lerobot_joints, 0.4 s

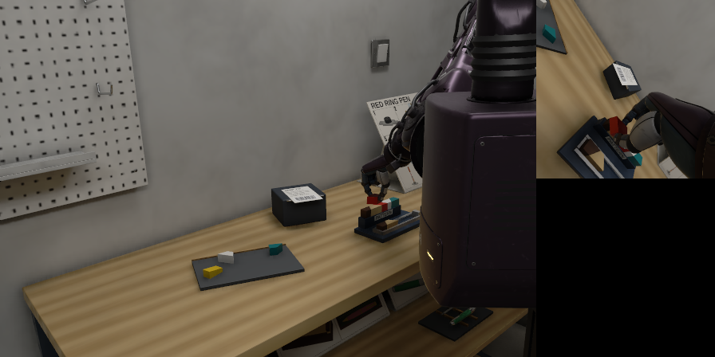R joints 37 138 -101 127 -11 -24 120, 124 -555 103, -6 -22 -97, 77 -63 9, 6, tips 13 27 104, 13 54 105, 5 37 53, -9 35 48, -18 35 43. Torso joints 660. Base. Camera 239 552 481, 12 -95 -28, -99 -11 -5
{"j1.pos": 37.3, "j2.pos": 138.1, "j3.pos": -101.1, "j4.pos": 127.3, "j5.pos": -11.3, "j6.pos": -23.6, "j7.pos": 120.0, "grip.pos": 8, "thumb_x.pos": 12.9, "thumb_y.pos": 26.8, "thumb_z.pos": 104.2, "index_x.pos": 13.3, "index_y.pos": 53.5, "index_z.pos": 105.1, "middle_x.pos": 5.4, "middle_y.pos": 37.4, "middle_z.pos": 53.1, "ring_x.pos": -8.7, "ring_y.pos": 35.2, "ring_z.pos": 47.5, "little_x.pos": -18.2, "little_y.pos": 34.7, "little_z.pos": 43.0, "t1.pos": 659.6, "forward.pos": 0.0, "left.pos": 0.0, "turn_left.pos": 0.0}

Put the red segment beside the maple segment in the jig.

{"j1.pos": 43.0, "j2.pos": 135.6, "j3.pos": -111.1, "j4.pos": 117.1, "j5.pos": -11.5, "j6.pos": -16.4, "j7.pos": 120.3, "grip.pos": 0, "thumb_x.pos": 13.6, "thumb_y.pos": 37.2, "thumb_z.pos": 100.7, "index_x.pos": 14.8, "index_y.pos": 42.6, "index_z.pos": 101.9, "middle_x.pos": 5.4, "middle_y.pos": 36.9, "middle_z.pos": 53.4, "ring_x.pos": -8.9, "ring_y.pos": 35.4, "ring_z.pos": 47.3, "little_x.pos": -17.9, "little_y.pos": 34.7, "little_z.pos": 43.0, "t1.pos": 659.6, "forward.pos": 0.0, "left.pos": 0.0, "turn_left.pos": 0.0}
